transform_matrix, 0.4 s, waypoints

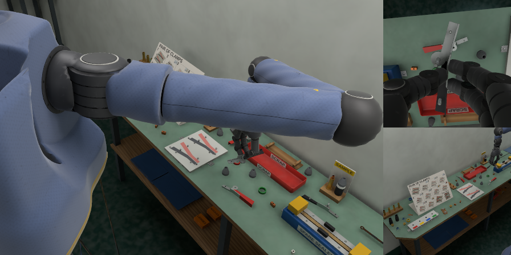R 450 -601 236, 0 0 -100, 75 66 0, 0, tips 0 -10 176, 15 9 177, -15 9 177. Base. Camera -581 -577 1163, 77 14 -63, 20 -98 2
matrix: -0.656 0.755 0.004 0.450 0.755 0.656 -0.003 -0.601 -0.006 0.001 -1.000 0.236; gripper: 0.000; thumb: 0.000 -0.010 0.176; index: 0.015 0.009 0.177; middle: -0.015 0.009 0.177
base: 0.000 0.000 0.000

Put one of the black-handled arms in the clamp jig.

matrix: -0.975 0.224 0.014 0.527 0.224 0.975 0.004 -0.507 -0.013 0.007 -1.000 0.215; thumb: 0.000 0.011 0.164; index: 0.015 -0.006 0.170; middle: -0.015 -0.007 0.170
base: 0.000 0.000 0.001
